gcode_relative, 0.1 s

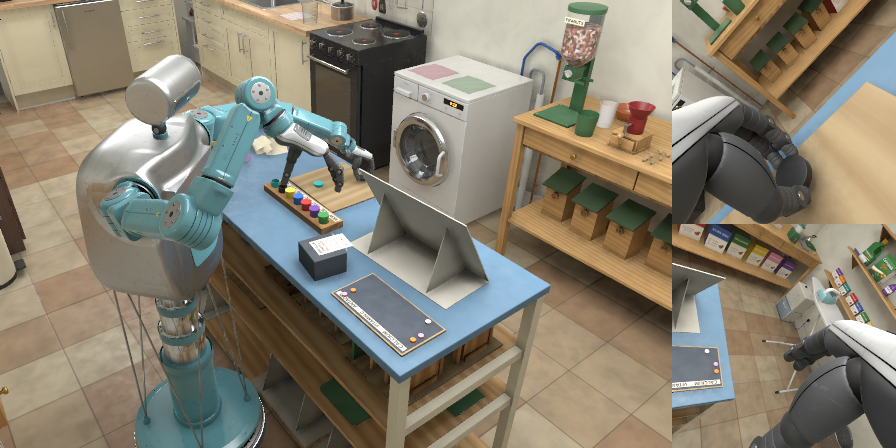R 489 -231 487, 0 0 -100, 100 0 0, 96, tips 15 -12 123, 21 106 124, 4 106 125. L 514 660 29, 0 0 -100, -77 -64 0, 28, tips 15 -26 124, 24 -69 125, 6 -69 124. Base. Camera 703 -1304 1090, -12 83 -55, 99 15 0

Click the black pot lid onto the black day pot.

T2 G91 G1 X-14.1 Y-7.6 Z6.2 A-0.5 B0.0 C-0.5 S13.1
